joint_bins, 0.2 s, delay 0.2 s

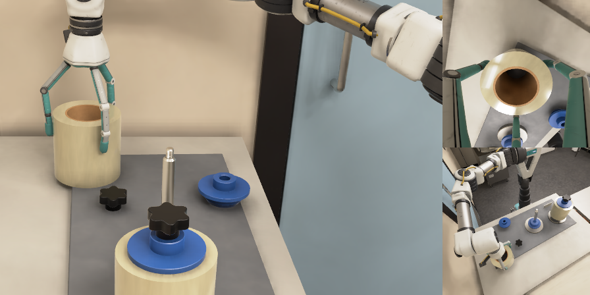R joints 113 57 -117 53 -75 86 -2, 632 -523 921, 0 0 -100, -100 9 0, 131, tips 0 -71 199, 62 36 199, -63 36 200. Torso joints 290. Base. Camera 604 780 1524, -16 -89 -43, -99 15 7

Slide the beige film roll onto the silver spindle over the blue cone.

129 128 128 128 128 129 128 156 128 142 126 111 118 124 145 118 124 128 128 128 128
